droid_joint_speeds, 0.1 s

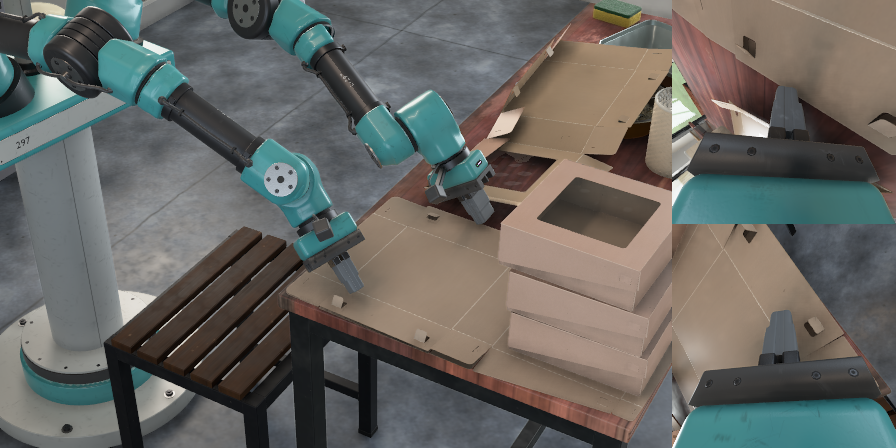R joints -3 75 45 120 -23 71, 925 -115 784, 71 -8 -70, -36 -90 -26, 0. L joints -4 84 34 -49 35 129, 966 185 777, 56 12 -82, -82 -7 -57, 0. Camera 1794 -1167 1835, -54 63 -57, 77 64 -2

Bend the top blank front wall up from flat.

[0.00, 0.01, -0.01, 0.00, 0.00, 0.00, 1.00, 0.00, 0.06, -0.12, 0.07, 0.04, -0.08, 1.00]
